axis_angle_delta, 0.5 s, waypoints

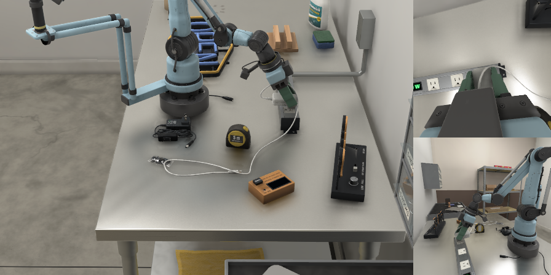R 291 183 83, 30 37 -88, 77 -64 -1, 40. Camera 1464 -1047 1053, -66 51 -55, 62 78 -2

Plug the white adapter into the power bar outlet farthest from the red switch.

position: -0.1 -0.1 -1.3; rotation: 0.65 -0.75 -0.10 3.5; gripper: 3.0
